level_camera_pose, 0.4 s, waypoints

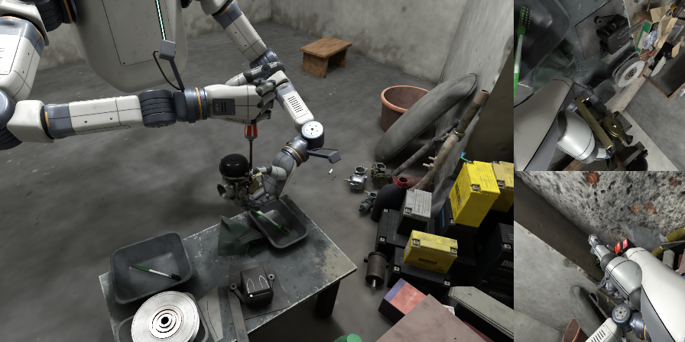R 19 284 618, 60 5 80, 80 -1 -60, 0, tips 66 95 80, 22 43 72, 5 42 73, -11 38 71, -29 46 74. L -29 513 546, -81 -26 -52, 10 -95 31, 51, tips 12 -12 125, 23 -69 125, 5 -86 126, -17 -84 121, -26 -74 109. Camera 916, -1 64 77, 100 2 0
R505571404560505580580499440000t500500500i500500500m500500500r500500500l500500500 L493628387419474448510405531051t500500500i500500500m500500500r500500500l500500500

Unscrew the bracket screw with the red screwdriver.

R509570400582504557558499418000t498501500i500501497m500502496r500501497l500500499 L493628386427474437506405532036t501471495i497512497m500515497r506506499l492502500
